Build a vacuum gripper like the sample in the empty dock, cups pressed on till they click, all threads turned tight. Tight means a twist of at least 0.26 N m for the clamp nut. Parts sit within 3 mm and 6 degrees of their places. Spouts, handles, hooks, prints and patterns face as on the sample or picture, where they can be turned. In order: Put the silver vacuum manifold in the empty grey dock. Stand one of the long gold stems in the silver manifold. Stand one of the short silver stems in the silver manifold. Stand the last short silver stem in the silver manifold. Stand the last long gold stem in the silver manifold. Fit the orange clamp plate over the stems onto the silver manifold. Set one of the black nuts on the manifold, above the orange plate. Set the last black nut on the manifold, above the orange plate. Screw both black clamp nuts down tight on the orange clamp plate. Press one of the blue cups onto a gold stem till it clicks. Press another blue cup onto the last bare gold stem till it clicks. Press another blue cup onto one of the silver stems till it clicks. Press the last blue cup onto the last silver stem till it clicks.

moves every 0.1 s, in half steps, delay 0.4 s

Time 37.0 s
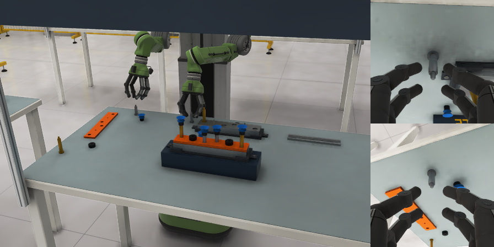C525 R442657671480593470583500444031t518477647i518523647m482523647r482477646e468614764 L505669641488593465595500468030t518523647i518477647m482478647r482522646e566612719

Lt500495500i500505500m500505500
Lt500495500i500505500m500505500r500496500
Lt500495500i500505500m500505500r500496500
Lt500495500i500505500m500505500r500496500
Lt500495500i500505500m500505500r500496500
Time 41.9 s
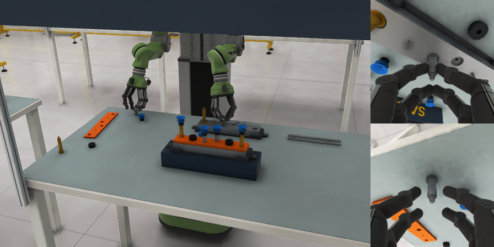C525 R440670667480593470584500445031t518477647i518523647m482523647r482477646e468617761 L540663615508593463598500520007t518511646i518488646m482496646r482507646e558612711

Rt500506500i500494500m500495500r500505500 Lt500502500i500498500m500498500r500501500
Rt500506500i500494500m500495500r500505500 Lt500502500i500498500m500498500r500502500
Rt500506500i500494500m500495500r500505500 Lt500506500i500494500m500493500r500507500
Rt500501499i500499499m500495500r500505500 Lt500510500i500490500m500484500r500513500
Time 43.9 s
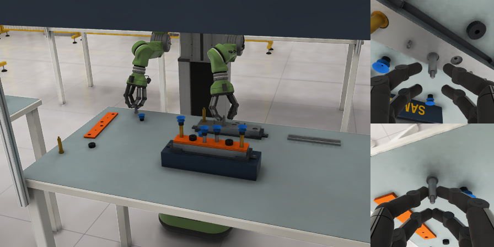C525 R440666667480593470584500445008t518489646i518512646m482505645r482494646e468617760 L540661616508593463598500520029t518523646i518477646m482477647r482523646e558611712

R598466493500454500500 L498484505
R600472492502452499500t500513494
R595476492502454499500r500517491e484492479
R583480493501460497500e490494478
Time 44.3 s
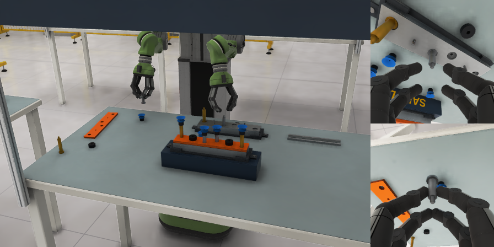C525 R452654666486593466592500462008t518489646i518512646m482505645r482494646e465615761 L540653619508593463598500520029t518523646i518477646m482477647r482523646e559609714

R568486495499466498500e495498480
R548492498499476498500e497502484
R529494500499486498500e500500489
R513496499e500500496
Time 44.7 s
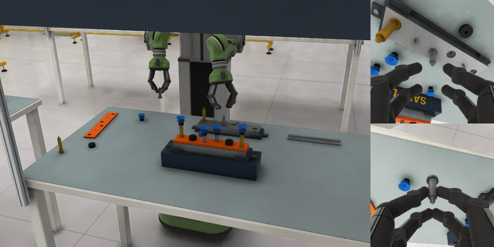C525 R473648664497593464600501495007t518489646i518512646m482505645r482494645e461613758 L539651620508593463598500520029t518523646i518477646m482477647r482523646e559608714

Re501498497
hold
hold
B501501500
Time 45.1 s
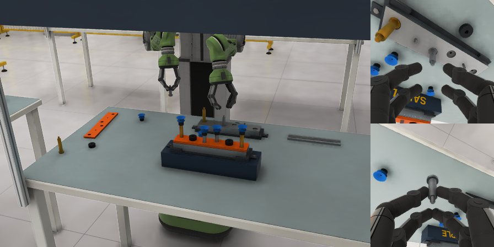C525 R484646663504593464599500513007t518489646i518512646m482505645r482494645e460613755 L539651620508593463598500520029t518523646i518477646m482477647r482523646e559608714

B505506500
R501498502 B514515500
B523526500
R507502490503500501500 B531535499
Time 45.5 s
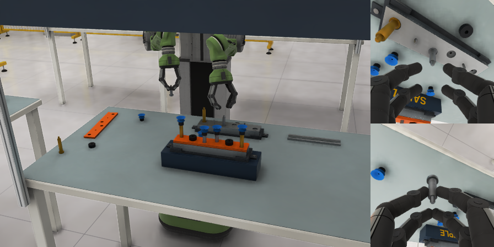C525 R484646663505593464599500513007t518489646i518512646m482505645r482494645e460613755 L539651620508593463598500520029t518523646i518477646m482477647r482523646e559608714

B537542499
B540545500
B540545500
B537541499
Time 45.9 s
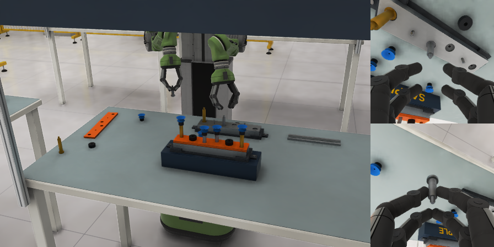C525 R487645658505593463599500513007t518489646i518512646m482505645r482494645e463613748 L542650615508592462598500520029t518523646i518477646m482477647r482523646e563608707

B532535499
B524527500
B515517500
hold
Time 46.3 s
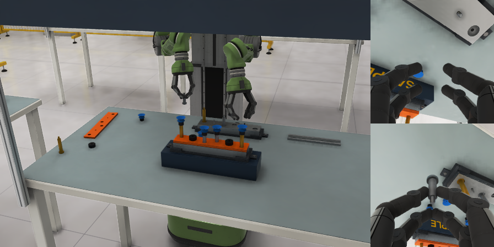C525 R501646634505593465599500513007t518489646i518512646m482505645r482494645e476613726 L556652590507593463598500520029t518523646i518477646m482477647r482523646e575608686

hold
hold
hold
hold
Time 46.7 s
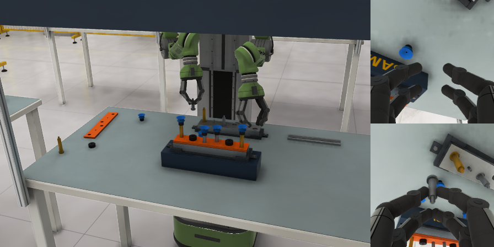C525 R509646619504594465599500513007t518489646i518512646m482505645r482494645e484613712 L564652576507593464598500520029t518523646i518477646m482477647r482523646e584608672

hold
hold
hold
hold
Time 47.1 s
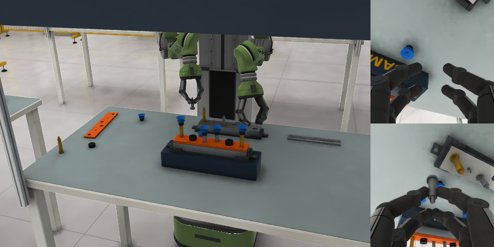C525 R508645621505593464599500513007t518489646i518512646m482505645r482494645e484613712 L563650578508592463598500519029t518523646i518477646m482477647r482523646e584608672

hold
R508496503500496500500e501512493 L508494494t500498500i500502500m500502500r500498500e497512493
R520494500500492500500e500512487 L521492479t500497499i500505499m500506499r500495499e493510484
R536490497500486500500e501504482 L537488461t500499500i500501500m500502500r500499500e490504474
